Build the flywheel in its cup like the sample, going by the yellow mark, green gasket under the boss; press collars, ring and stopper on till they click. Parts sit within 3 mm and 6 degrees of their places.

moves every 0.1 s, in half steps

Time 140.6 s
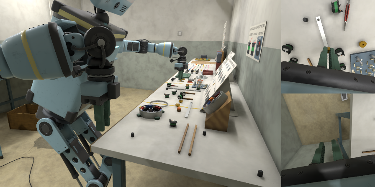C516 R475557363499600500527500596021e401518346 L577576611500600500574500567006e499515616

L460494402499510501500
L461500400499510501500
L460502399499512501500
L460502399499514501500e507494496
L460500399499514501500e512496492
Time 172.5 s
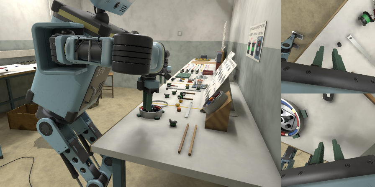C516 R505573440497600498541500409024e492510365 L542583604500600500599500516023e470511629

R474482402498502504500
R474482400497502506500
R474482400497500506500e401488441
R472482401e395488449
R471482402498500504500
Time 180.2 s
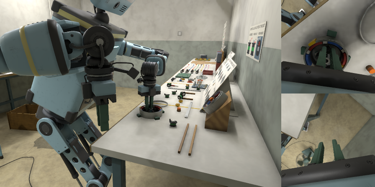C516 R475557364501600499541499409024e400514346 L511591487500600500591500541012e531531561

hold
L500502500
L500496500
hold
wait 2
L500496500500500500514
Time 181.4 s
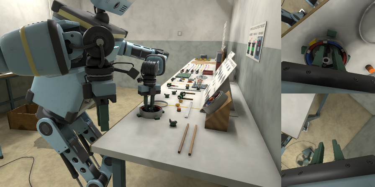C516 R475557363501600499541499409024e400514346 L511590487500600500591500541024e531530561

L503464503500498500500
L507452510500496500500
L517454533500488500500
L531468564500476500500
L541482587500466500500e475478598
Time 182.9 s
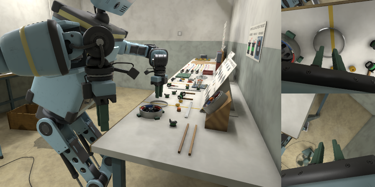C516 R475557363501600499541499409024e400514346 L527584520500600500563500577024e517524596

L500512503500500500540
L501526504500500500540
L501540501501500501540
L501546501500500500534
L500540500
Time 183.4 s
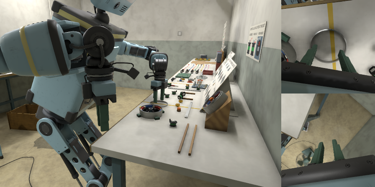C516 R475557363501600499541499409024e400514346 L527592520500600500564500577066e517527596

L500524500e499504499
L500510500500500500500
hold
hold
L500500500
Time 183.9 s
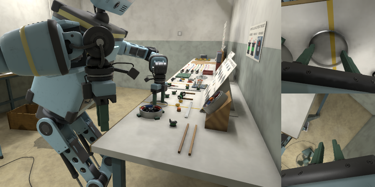C516 R475557363501600499541499409024e400514346 L527595520500600500563500577072e517528596

L500500500500500500515
hold
hold
hold
L500498500
L500486500
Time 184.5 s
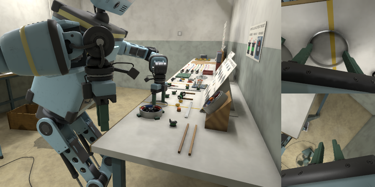C516 R475557363501600499541499409024e400514346 L527595520500600500563500577084e517528596

L500472500
L500458500
L497450494
L493442474
L484442452
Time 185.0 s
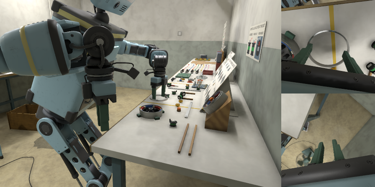C516 R475557364501600499541499409024e400514346 L526584518500600500563500577084e518524595

L475460428e544486433
L469482409500502500500
L465494399
L465498399
L465508405500502500500
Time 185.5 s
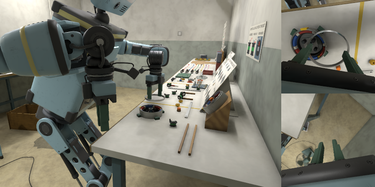C516 R475557363501600499541499409024e400514346 L518578494500600500564500577084e530524570

L469516415
L480524445
L491526475e500510476
L498518491
hold
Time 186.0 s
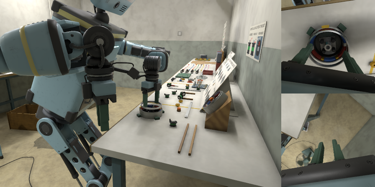C516 R475557363501600499541499409024e400514346 L513583481500600500565500576084e532527556

hold
hold
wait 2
L500506503
L498514504499502501500
L499518501
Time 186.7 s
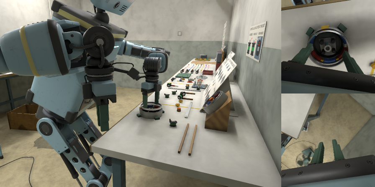C516 R475557363501600499541499409024e400514346 L513585481500600500565500576084e532529557

L500518500
L500516500
L499516501
hold
L499512501
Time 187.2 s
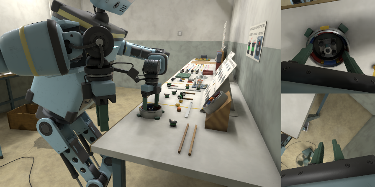C516 R475557363501600499541499409024e400514346 L513588481501600500566500575083e531530556

hold
hold
L500502500499500501500
L501496501
hold
L501498501500500500500
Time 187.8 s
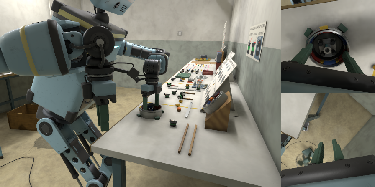C516 R475557363501600499541499409024e400514346 L514587481500600500566500575084e531530557

hold
hold
L497496497
L496492496
L497490497
L500492500
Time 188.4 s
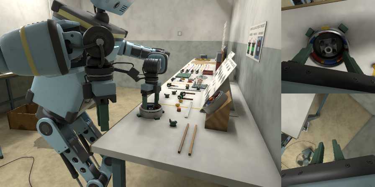C516 R475557363501600499541499409024e400514346 L513586481500600500566500575084e532529556

L500500500
L500508500
L500510500
L500510500
L500512500
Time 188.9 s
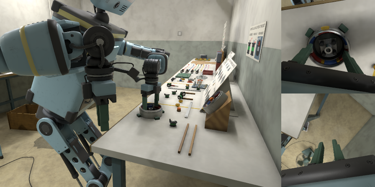C516 R475557363501600499541499409024e400514346 L513587481500600500566500575084e531530556

L500516500500498500500
L500516500
hold
hold
hold
L500504500501500499500
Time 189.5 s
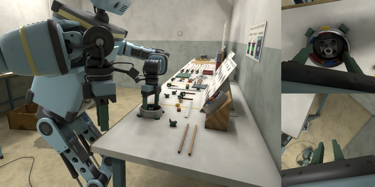C516 R475557364501600499541499409024e400514346 L513588481499600498565502576083e531531557

L499496499500500500500
hold
L500496500
hold
hold
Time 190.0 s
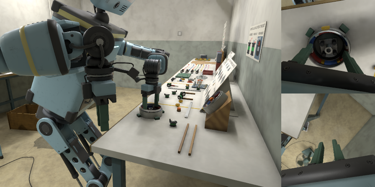C516 R475557363501600499541499409024e400514346 L513587481499600498565502576084e531530557

L501498501501500499500
L501494501503500497500
L500492503
L500492500
L500498500
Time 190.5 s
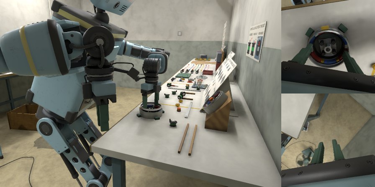C516 R475557363501600499541499409024e400514346 L513586481500600500565500576084e531529557

L500506500
L500512500
L500512500
L500512500
L500510500
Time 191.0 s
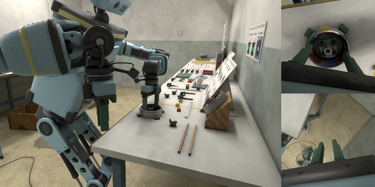C516 R475557363501600499541499409024e400514346 L513588481501600500565500576084e531531556

L500508500
hold
hold
L500502500
L500496500500500500500
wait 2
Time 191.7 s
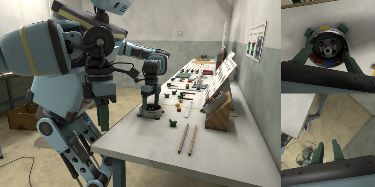C516 R475557363501600499541499409024e400514346 L513588481501600500565499576084e531530556

hold
L500498500500500500495
hold
L500500500
hold
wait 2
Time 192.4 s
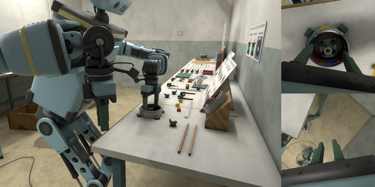C516 R475557363501600499541499409024e400514346 L513588481501600500565499576079e531530556

L500498500499500501500
L500494500
hold
hold
hold
L500500500500500500511
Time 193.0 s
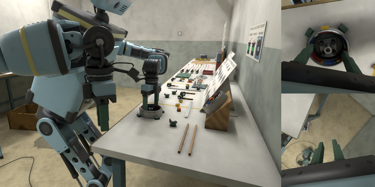C516 R475557363501600499541499409024e400514346 L513587481501600500565500576079e531530556

hold
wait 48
L500502500
L499504501500500503500
L499506501
L499508501
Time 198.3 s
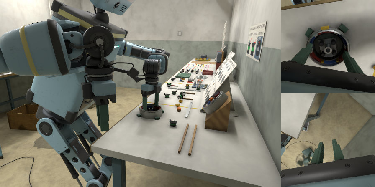C516 R475557363501600499541499409024e400514346 L513587481500600499565501576084e531530557

L499510501
L499512501
L499514501
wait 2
L499506501
L499500501
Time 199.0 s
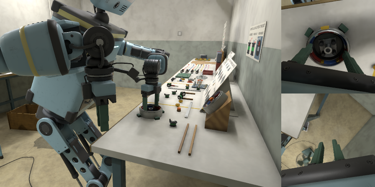C516 R475557363501600499541499409024e400514346 L513587481500600500565500576084e531530556

L499498501
hold
hold
L499498501500500500490
L499498501500500500490
L500498500499500501460
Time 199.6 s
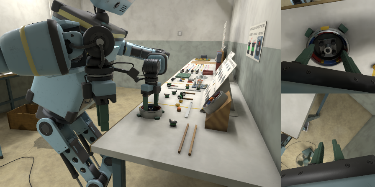C516 R475557363501600499541499409024e400514346 L513587481501600500565500576074e531530556

L501500499500500503460
L500500500501500501465
L500500500500500500500
hold
hold
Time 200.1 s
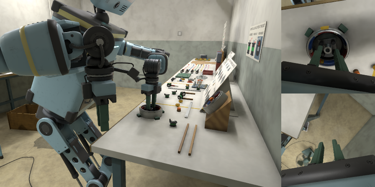C516 R475557363501600499541499409024e400514346 L513587481500600500565500576033e531530557

L500492500
L500480500
L517468504
L546462512e505466520
L573470521
